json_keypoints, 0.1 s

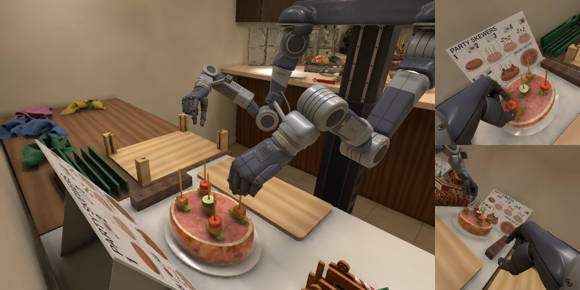R 439 -331 183, 32 37 -87, 85 30 44, 22, tips 15 21 124, 16 73 126, 6 44 74, -10 40 66, -21 39 60. L 605 27 163, -8 -30 -95, -97 26 0, 11, tips 16 -27 125, 15 -63 126, 7 -44 68, -10 -41 60, -22 -40 55. Base. Camera 965 328 489, -62 -66 -43, -73 68 1
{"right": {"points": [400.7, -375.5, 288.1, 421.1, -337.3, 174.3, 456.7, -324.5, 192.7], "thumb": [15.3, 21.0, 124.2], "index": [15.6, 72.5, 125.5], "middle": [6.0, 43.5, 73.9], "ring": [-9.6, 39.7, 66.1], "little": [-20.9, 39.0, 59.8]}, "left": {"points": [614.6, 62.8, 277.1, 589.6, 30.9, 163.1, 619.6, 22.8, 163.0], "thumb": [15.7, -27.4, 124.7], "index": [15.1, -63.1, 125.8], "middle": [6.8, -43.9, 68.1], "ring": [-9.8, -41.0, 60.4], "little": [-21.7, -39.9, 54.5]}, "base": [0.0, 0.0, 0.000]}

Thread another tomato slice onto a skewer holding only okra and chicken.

{"right": {"points": [400.7, -375.7, 288.0, 421.2, -337.5, 174.2, 456.6, -324.7, 192.6], "thumb": [15.5, 20.8, 124.3], "index": [15.5, 72.3, 125.5], "middle": [6.0, 43.7, 74.1], "ring": [-9.7, 39.8, 66.2], "little": [-20.7, 38.9, 59.8]}, "left": {"points": [614.4, 61.8, 243.4, 594.7, 28.5, 129.3, 614.1, 23.2, 129.3], "thumb": [16.0, -33.3, 123.5], "index": [15.7, -58.4, 124.2], "middle": [6.7, -44.0, 68.3], "ring": [-9.8, -41.1, 60.4], "little": [-21.2, -40.1, 55.2]}, "base": [-0.2, -0.1, 0.000]}
